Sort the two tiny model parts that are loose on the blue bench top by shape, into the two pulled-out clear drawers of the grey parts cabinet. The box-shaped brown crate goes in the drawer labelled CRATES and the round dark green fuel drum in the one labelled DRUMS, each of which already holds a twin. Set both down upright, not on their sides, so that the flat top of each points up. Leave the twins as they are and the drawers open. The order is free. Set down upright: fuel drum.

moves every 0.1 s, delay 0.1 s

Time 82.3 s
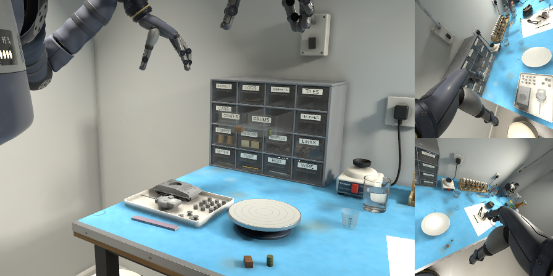C512 R520489411500600500598500520096t515488623i521606624m504606625r487607622l472604602e509446326 L470509511500600500402500480096t515512623i521394624m504394625r487393622l472396602e388513497

hold
Lm500502500
Li498500500m500519499r500511501l500502501
Li496500500m500544485r500542494l502524507
Li495500500m502556462r502564467l506554496
Lm502543456r503552448l507562468
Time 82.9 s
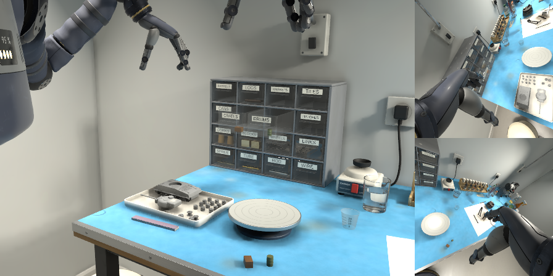C512 R520489411500600500598500520096t515488623i521606624m504606625r487607622l472604602e509446326 L470509511500600500402500480081t515512623i518394624m504437611r488435615l474421609e388513497

Li498500500m502519468r502524454l504539454
Lr501504475l502513462
Lm500501494l500499484
Lt500499500i499501500m500500495r500500496l501500495
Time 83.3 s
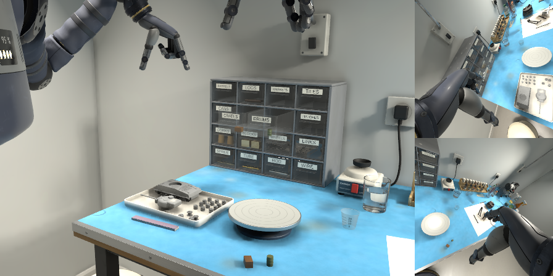C512 R520489411500600500598500520096t515488623i521606624m504606625r487607622l472604602e509446326 L470509511500600500402500480072t515512623i516395624m506456578r490460568l478461562e388513497

L502502498500501500500t500491501i499509501l501500497
L504506494500502500500t500488501i500511501
L508512487501505499500t500485501i500515501l500500499
L514519481502508498500t500487500i500513500
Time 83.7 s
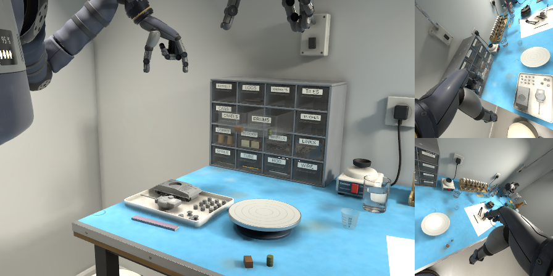C512 R520489411500600500598500520096t515488623i521606624m504606625r487607622l472604602e509446326 L472512508500600501401500484054t515500624i515407625m506456574r490460566l479461560e388514496

L519526475502511498500t500487500i500513500
L522531470503513498500t500486500i500512500
L523533468503514498500t500487500i500512500
L523533468503514498500t500489500i500512500
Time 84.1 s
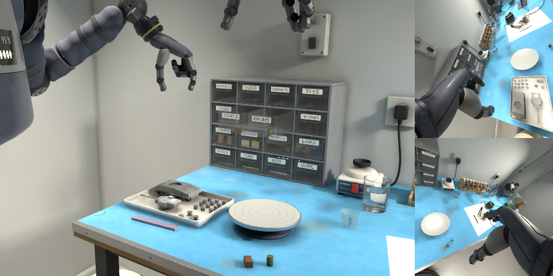C512 R520489411500600500598500520096t515488623i521606624m504606625r487607622l472604602e509446326 L481525496503600505400503503030t515484624i515423625m506456574r490460566l479461560e387517495

L523533468502514497500t500491500i500511500
L524533468502514497500t500492500i500505500e505496504
L524533468503514497500t500498500i500504500
L524533468503514497500t500497500
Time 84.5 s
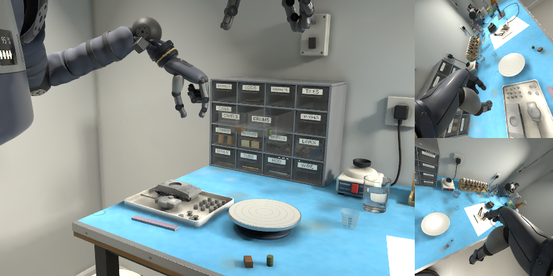C512 R520489411500600500598500520096t515488623i521606624m504606625r487607622l472604602e509446326 L492540482508599508403505525016t515475624i515432625m506457574r490460566l479461560e390515496

L524533468502514497500t500493498i501510498m500500499r500500499l500500499
L524533468502514497500t500498500i500501500m501500500r500500501l501500500e523500506
L523530467503513497500t501493498i501508498m500500499r500500499l501500499e527515499
L523527465503513497500t500502501i499496501m500500501r500500501l501500500e529527492
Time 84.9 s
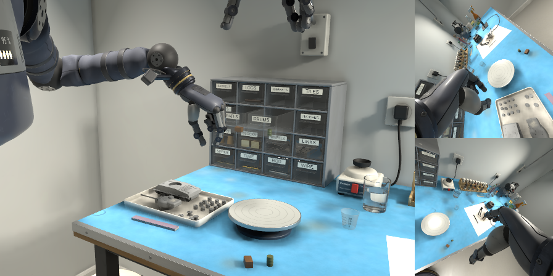C512 R520489411500600500598500520096t515488623i521606624m504606625r487607622l472604602e509446326 L502554468513599510411507545009t515471624i516437625m507457574r490460566l479461559e400516499

L522522460502512498500e530534486
L520516457502511498500
L520513455502511498500
L519511453502511498500t500501500
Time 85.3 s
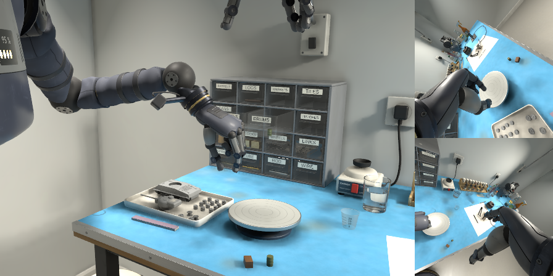C512 R520489411500600500598500520096t515488623i521606624m504606625r487607622l472604602e509446326 L512563449517598510420507560012t515472624i515434625m506456575r490460566l479461559e414530491

L519510453502511498500
L519511453502511498500
L518512454502511498500
L517512456502510498500
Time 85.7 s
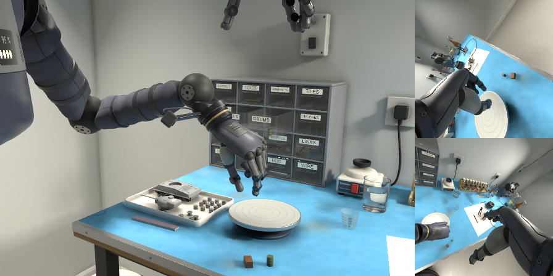C512 R520489411500600500598500520096t515488623i521606624m504606625r487607622l472604602e509446326 L520568429521597510432507573013t515473624i515434625m506456575r490460566l479461559e429540481

L515515462501508498500
L512520469501506499500
L509524477
L506524485500501499500
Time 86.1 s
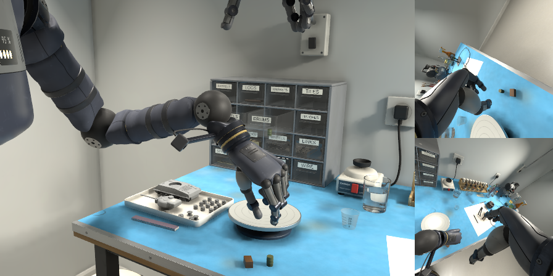C512 R520489411500600500598500520096t515488623i521606624m504606625r487607622l472604602e509446326 L526576414523597510439506579013t515473624i515434625m506456575r490460566l479461559e437545472

L503520491
L502512495
L501506498
L500503499
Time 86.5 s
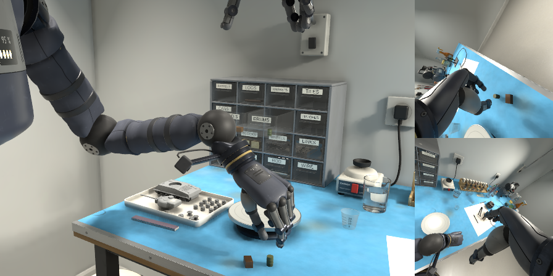C512 R520489411500600500598500520096t515488623i521606624m504606625r487607622l472604602e509446326 L527582412524597510439507579013t515473624i515434625m506456575r490460566l479461559e437548469

hold
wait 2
L500502500
L499505500
L499509500
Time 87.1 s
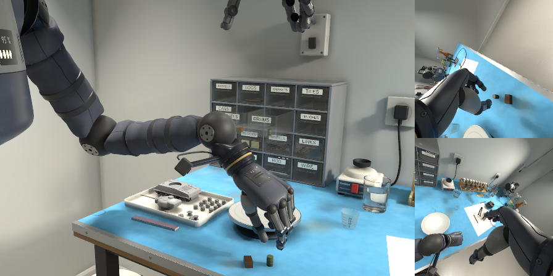C512 R520489411500600500598500520096t515488623i521606624m504606625r487607622l472604602e509446326 L527583412524597510439507579013t515473624i515434625m506456575r490460566l479461559e436548468

L499513500
L499514500
L499513500t500496500i500504500
L500510500t500495500i500505500
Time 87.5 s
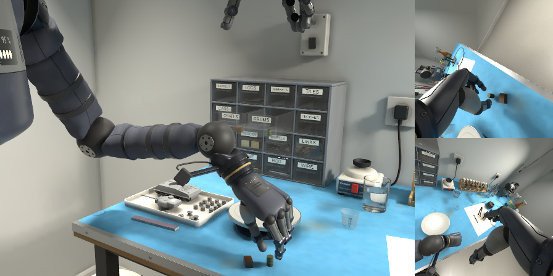C512 R520489411500600500598500520096t515488623i521606624m504606625r487607622l472604602e509446326 L527589412524597510439507579013t515473624i515434625m506456575r490460566l479461559e435549468

L500506500t500495500i500505500
Lt500496500i501505500e498502497
Lt500496500
L500500500t500497499i501504499m500500499r500500499
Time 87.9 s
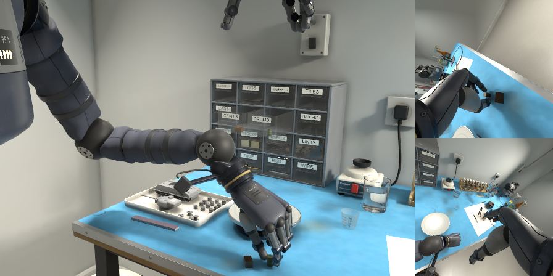C512 R520489411500600500598500520096t515488623i521606624m504606625r487607622l472604602e509446326 L527591412524597510439507579004t515467624i516440626m506456575r490460566l479461559e434550467

Lt500493498i501508497m500500497r500500497l500499498
Lt500491497i501511496l500500497
Lt501491497i501509497m500500497r500500497
Lm500500497r500500497l501500498
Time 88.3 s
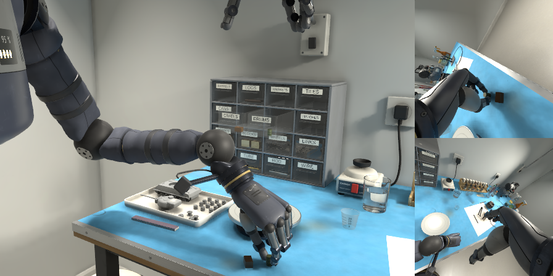C512 R520489411500600500598500520096t515488623i521606624m504606625r487607622l472604602e509446326 L527591412524597510439507579001t515466624i516443625m506456572r490460564l479461557e434550467

Lm500500497r500500497l501499498
L500499500m500500497r500500497l501499498
L500495500499499500500m500500497r500500497l500500498
L500489502499498500500
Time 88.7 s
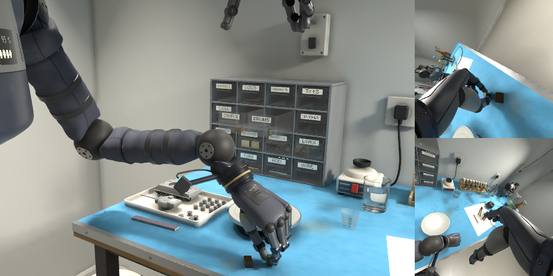C512 R520489411500600500598500520096t515488623i521606624m504606625r487607622l472604602e509446326 L527591412524597510439507579001t515465624i516443625m506456569r490460560l479460555e434550467

L501481506500495500500m500500497r500499497l500500498
L502474511500491500500
L503470519500488500500m500500497l500499498
L504470528500485501500
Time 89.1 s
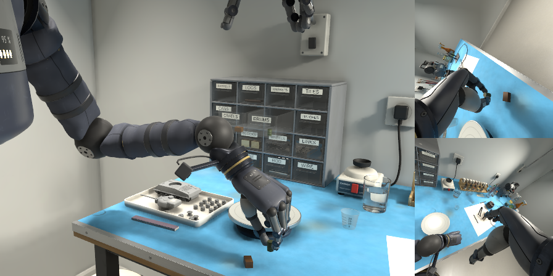C512 R520489411500600500598500520096t515488623i521606624m504606625r487607622l472604602e509446326 L528582415523597512432508572001t515465624i516443625m507456566r490459557l479460552e434548469

L506472536500483501500m500499498r499499499l500499499
L507475540500482500500
L507476542501481500500
L507476542501481500500m500500499r500498499l500499499
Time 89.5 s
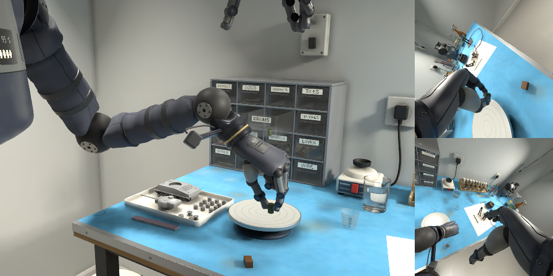C512 R520489411500600500598500520096t515488623i521606624m504606625r487607622l472604602e509446326 L530570432519597517415507552001t515465624i516443625m507455563r490458556l478459551e434546473

L507476542500482500500
L507476542500482500500
L507476542501481501500
L507476543501481501500
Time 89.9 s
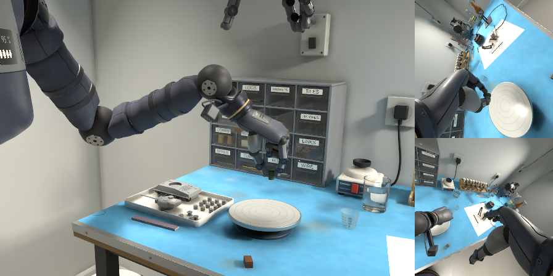C512 R520489411500600500598500520096t515488623i521606624m504606625r487607622l472604602e509446326 L533559451513597522404507526001t515465624i516443625m507455563r490457556l478458550e436542476

L507476543500482500500
L507476542500482500500
L508476542501481500500
L508476542501481500500
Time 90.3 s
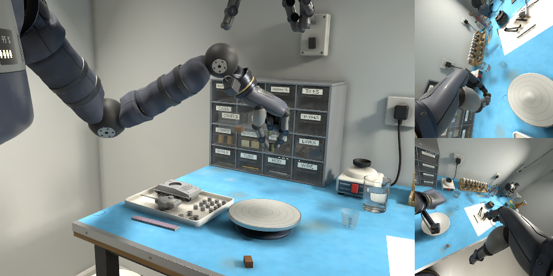C512 R520489411500600500598500520096t515488623i521606624m504606625r487607622l472604602e509446326 L536548470506597524400507497001t515465624i516443625m507455563r490457556l478458550e441537479

L507476542500482500500
L507476543500482500500
L507477543501482500500
L507479544501483500500
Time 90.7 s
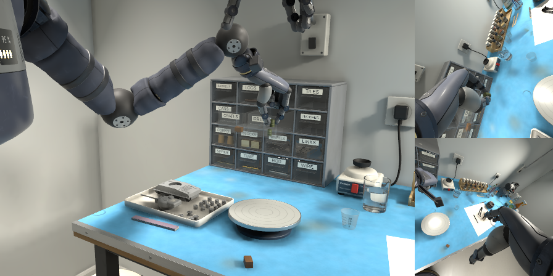C512 R520489411500600500598500520096t515488623i521606624m504606625r487607622l472604602e509446326 L539538489499597525405507470001t515465624i516443625m507455563r490457556l478458550e449531481

L507485545501485500500
L507490545500487500500
L507495546500489500500
L507499545501491500500
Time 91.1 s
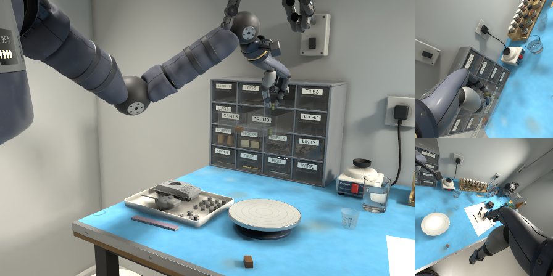C512 R520489411500600500598500520096t515488623i521606624m504606625r487607622l472604602e509446326 L542532509493597524414506449001t515465624i516443625m507455563r490457556l478458550e454523483

L506503537501493500500
L504505526501495499500
L503505515
L501504506
